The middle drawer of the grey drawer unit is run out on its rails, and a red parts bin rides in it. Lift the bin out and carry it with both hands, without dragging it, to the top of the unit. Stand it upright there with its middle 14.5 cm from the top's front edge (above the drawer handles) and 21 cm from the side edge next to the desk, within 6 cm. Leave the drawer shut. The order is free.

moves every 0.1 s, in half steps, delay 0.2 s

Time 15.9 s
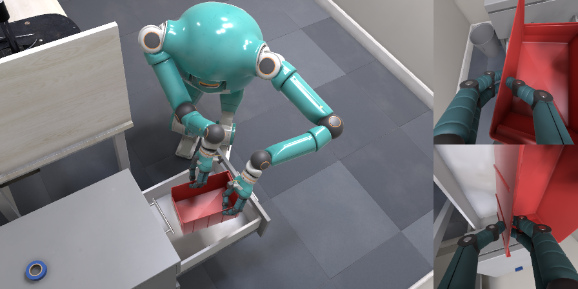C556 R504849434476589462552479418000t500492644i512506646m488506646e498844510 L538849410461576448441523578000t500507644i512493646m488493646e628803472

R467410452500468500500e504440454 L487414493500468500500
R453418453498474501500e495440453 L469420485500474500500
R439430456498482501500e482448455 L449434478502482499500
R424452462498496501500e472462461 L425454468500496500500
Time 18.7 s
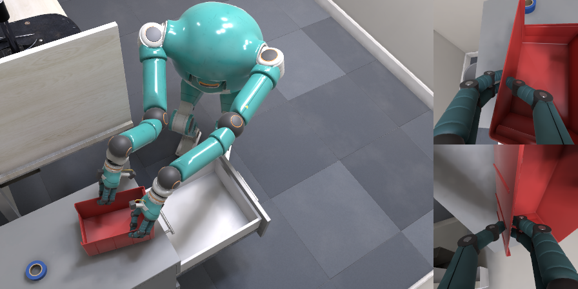C556 R430834407470589466539479410000t500492644i512506646m488507646e468823485 L459834379453576455454522586000t500508645i512492646m488493646e536793461

R498496501t500498500i500502500m500502500 L502498499t500501500i500498500m500498500
Rt500498500i500503500m500503500 Lt500502500i500497500m500497500
R500496500t500497500i500503499m500503499 L500498500t500502499i500496499m500496499
Rt500491500i500510499m500510499 Lt500509500i500491500m500491500
R502490499t500482501i500518500m500518500 L500488500t500518500i500485500m500485500
R503478501t500475501i500525501m500525501 L500476500t500514500
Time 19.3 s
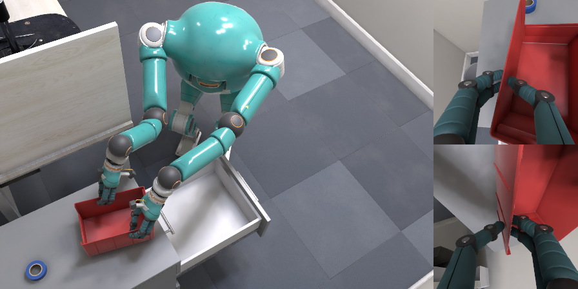C556 R430834407469589466539479410004t500488645i512510646m488510646e468823485 L459834379453576455453522586004t500511645i512489646m488490646e536793461

R504456503t500472501i500528501m500528501 L502456504t500508500
R506436503t500471500i500529500m500529500 L505436504
R520426503t500472500i500529500m500529500 L518436508m500498500
R543428504t500471500i500529500m500529500 L536450519503502501500
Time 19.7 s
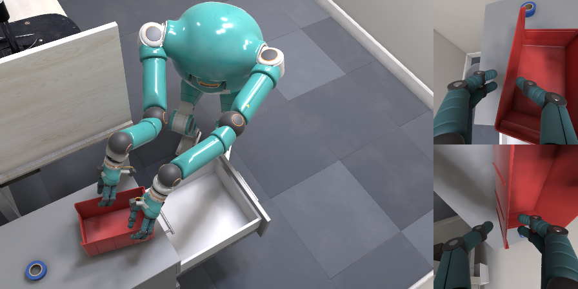C556 R431824407469589466539479410066t500457646i512540647m488541647e468817483 L460824379453576454453523586033t500526645i512476647m488476646e537789460

R557442503t500477499i500521500m500521500e540458494 L558482527505502502500
R559462504t500486500m500513500e556466501 L572510536508502502500
R554478502t500494499i500508499m500508499e556476506 L580530543509502504500e615554480
R541486500t500497500e541484507 L581538547508502502500
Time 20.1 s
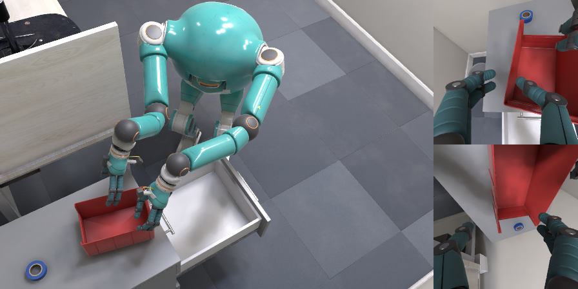C556 R441812408470589466539479410126t500427646i512569647m488570647e475808482 L471819384452576457454520587034t500526645i512475647m488475646e557792453

R530492502t500499500e525490504 L578546551509502500500
R524494503 L573548554509502500500
R522492502 L572550556511500499500
R519492501 L569550555510498497500
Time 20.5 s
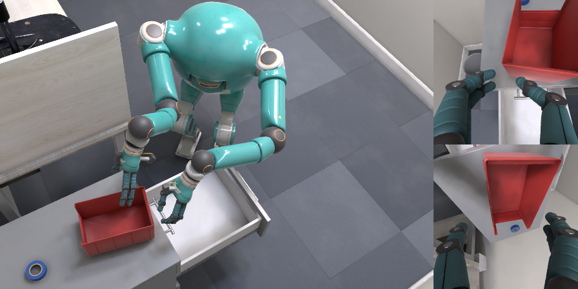C556 R448810408469589466539479410126t500424646i512574646m488574647e482806482 L487827394451578461454515588034t500526645i512475647m488475646e580803452

R519494501 L568552556510498497500
R519496501 L566552557508498498500
R518496499 L566554557507498496500
R519494501 L566554557509498495500
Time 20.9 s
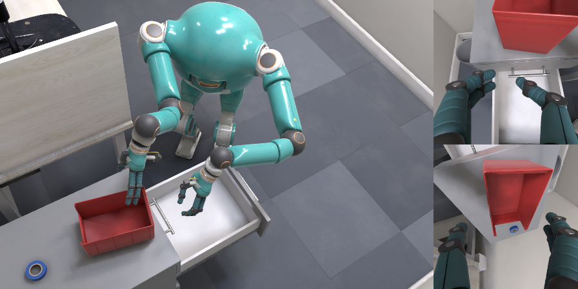C556 R453808408469589466539479410126t500425646i512574646m488574647e484805483 L503838407453581465453510588034t500526645i512475647m488475646e598809457

R519494501 L564552558510498497500
R516494500 L564552558509498495500
R512496500 L564554558509498495500
L564554558509498495500
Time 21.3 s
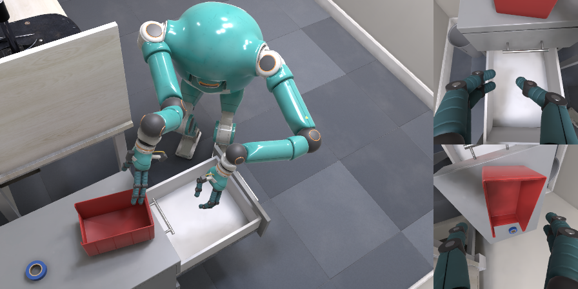C556 R457807409469589466539479410126t500425646i512574646m488574647e486804483 L518849420456584469452507587034t500526645i512475647m488475646e614811464

R503500501 L564554558509496495500
L561554558507496496500
L561554558507498496500
L564554558509496495500
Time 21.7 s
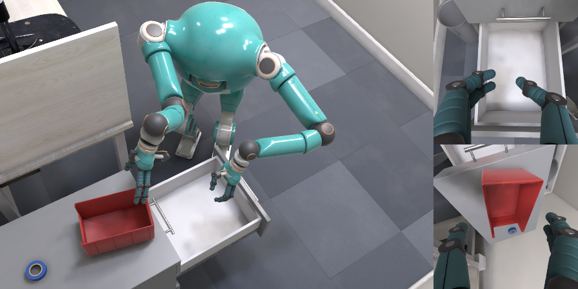C556 R458806409469589466539479410126t500425646i512574646m488574647e486803483 L532861433460587473450504586034t500526645i512475647m488475646e628811474

L564554558509496495500
L564554558509496495500
L564556558509496495500
L562554559507496496500
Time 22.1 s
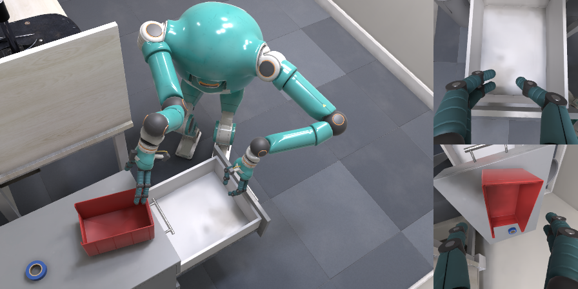C556 R458806409469589466539479410126t500425646i512574646m488574647e486803483 L548875448464590478447500585034t500526645i512475647m488475646e639807484

L563554561507496496500
L562554559509496495500
L559560554509498495500
L551568547507498496500
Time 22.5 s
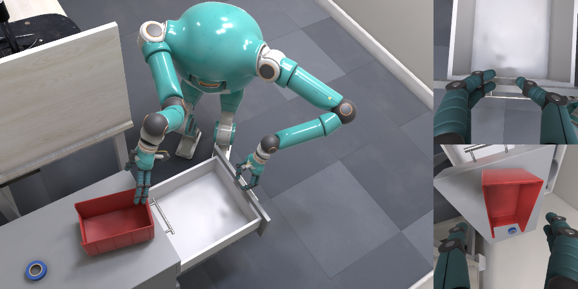C556 R458806409469589466539479410126t500425646i512574646m488574647e486803483 L562887461467593482444497583034t500526645i512475647m488475646e645801493

L541568537e506514515
L526562522502498499500
L512546509
L505522504
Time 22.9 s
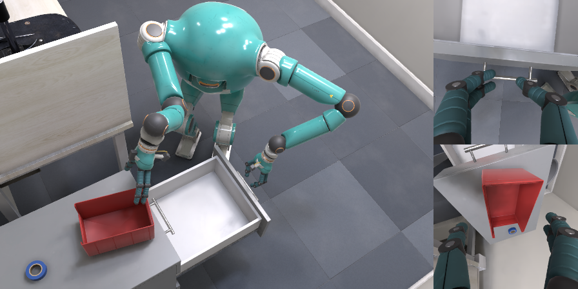C556 R458806409469589466539479410126t500425646i512574646m488574647e486804483 L571901469469594484443495582034t500526645i512475647m488475646e647803497

hold
hold
hold
L483500489499502503500
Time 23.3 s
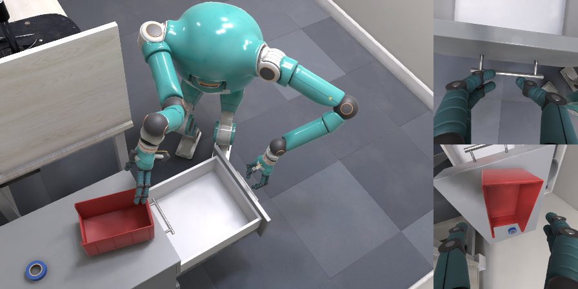C556 R458806409469589466539479410126t500425646i512574646m488574647e486804483 L572904470469594484443495582034t500526645i512475647m488475646e647805497

L464500476496502505500
L453502469493502508500
L448502467491504509500
L438498461490506510500
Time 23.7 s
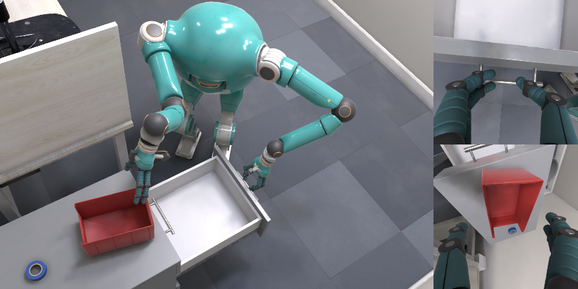C556 R458806409469589466539479410126t500425646i512574646m488574647e486804483 L566904465466592483444495583033t500526645i512475646m488475646e646811496

L427498454489506513500
L420498450487506514500
L417498448485506515500
L410496444485506515500
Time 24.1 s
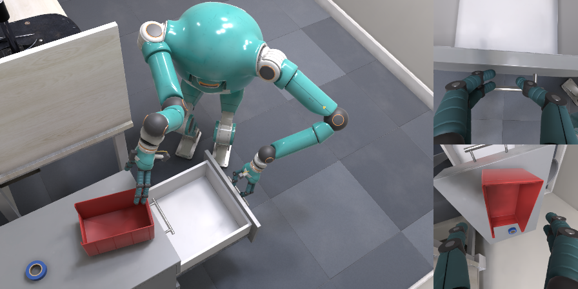C556 R458806409469589466539479410126t500425646i512574646m488574647e486804483 L549905455456587476448497585034t500526645i512475646m488475646e640822492

L408496441484506513500e445552471
L406496442483506514500e442548470
R500500500 L407498444483506514500
L410498444483506514500
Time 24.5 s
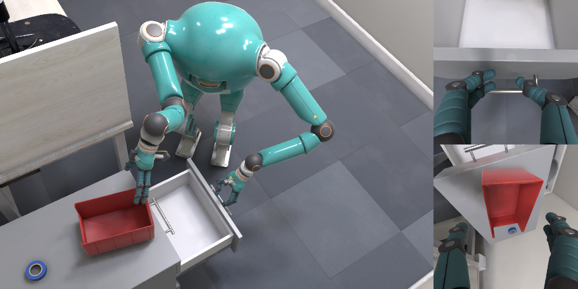C556 R458806409469589466539479410126t500425646i512574646m488574647e486803483 L532905444448580470451501587033t500526645i512475646m488475646e628834487

L410498444483504514500i500500501
L410500444484504513500
L410498444484504513500i500499501
L411498446484504513500
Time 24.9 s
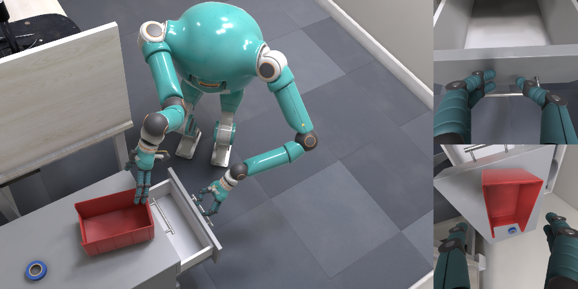C556 R458806409469589466539479410126t500425646i512574646m488574647e486803483 L509905430438569462454507588033t500526645i512476647m488475646e613844482

L417500448483504511500
L424500453485504510500
L430500456487502509500
L439500460489502508500i500498500
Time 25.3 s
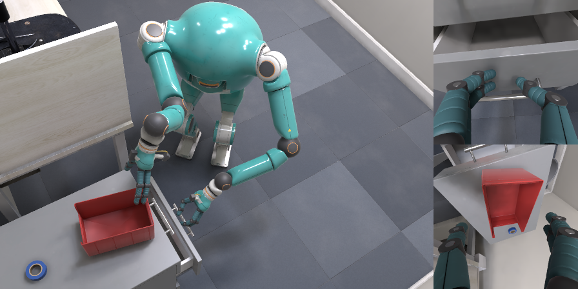C556 R458806409469589466539479410126t500425646i512574646m488574647e486803483 L493905421432559458455512589033t500526645i512476647m488475646e597849478

L447500465489502508500
L455502472489502506500
L462500477493500504500i500497501
L472500481495500503500
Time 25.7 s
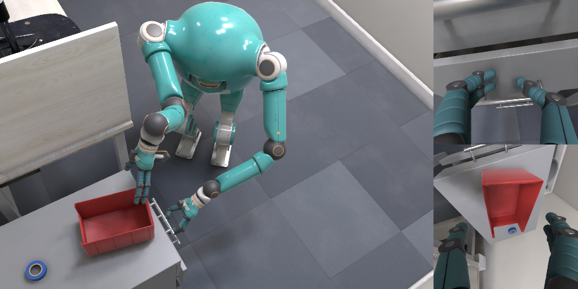C556 R458806409469589466539479410126t500425646i512574646m488574647e486803483 L480905412427551454456517588033t500526645i512475646m488475646e584850476

L482502487496500502500i500499500
L492502493i500501500
Li500499501
hold
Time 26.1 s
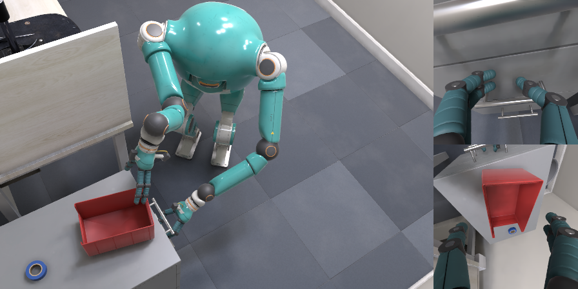C556 R458806409469589466539479410126t500425646i512574646m488574647e486803483 L477905410427549452455518587033t500526645i512477645m488475646e579850476

Li500497502
L496500505t500505500i500491502m500495500
L517502518t500514500i500480502m500486500e523514517
L546504530t500522500i500469500m500479500e553526535
L577510540t500526500i500471499m500474500e579526543
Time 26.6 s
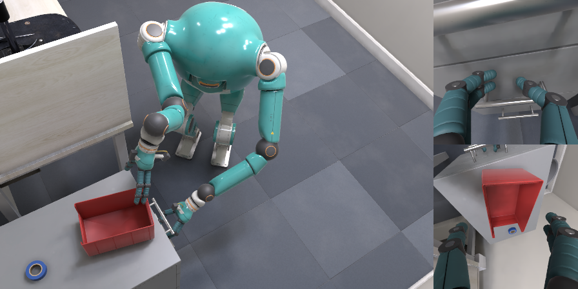C556 R458806409469589466539479410126t500425646i512574646m488574647e486803483 L478904412427548452455518588043t500530645i512470647m488471646e581852477

L590510544t500525500i500474499m500473500e590522551
L595514544t500529500i500477500m500472500
L592518539t500520501i500483500m500478500
L580518529i500490500e566498537
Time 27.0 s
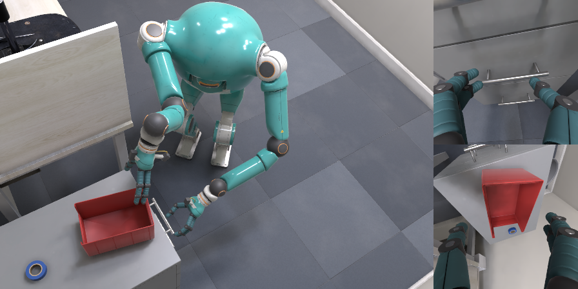C556 R458806409469589466539479410126t500425646i512574646m488574647e486803483 L494906419427549453455518588097t500557646i512440647m488444647e599857488

L563516523t500506499
L535508513t500503499m500499500
Lt500502499
hold
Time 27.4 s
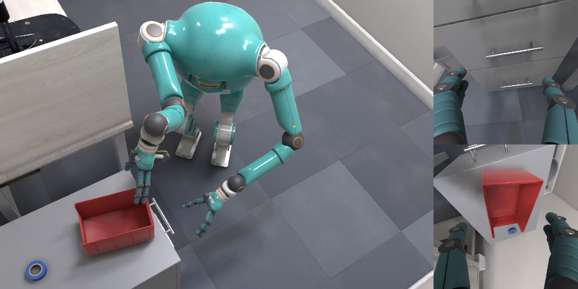C556 R458806409469589466539479410126t500425646i512574646m488574647e486803483 L511910425427549453455518588126t500575646i512426647m488426647e610856494

hold
hold
hold
hold
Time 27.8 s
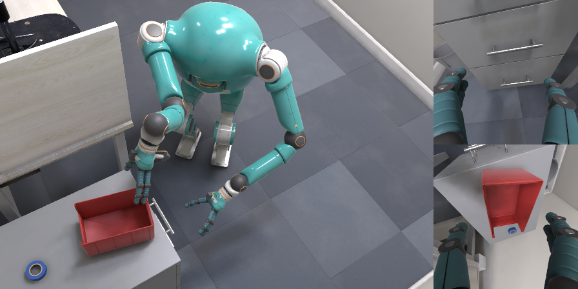C556 R458806409469589466539479410126t500425646i512574646m488574647e486803483 L511910425427549453456518588126t500575645i512426647m488426647e610855494

hold
hold
hold
hold
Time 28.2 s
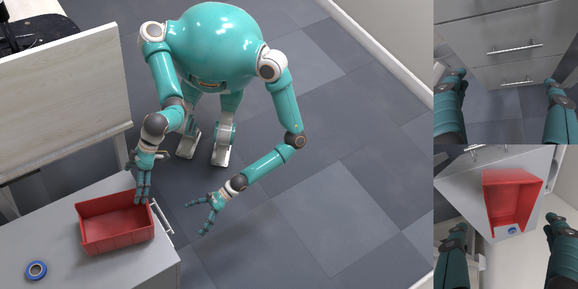C556 R458806409469589466539479410126t500425646i512574646m488574647e486803483 L511910425427549453456518588126t500575645i512426647m488426647e610855494

done
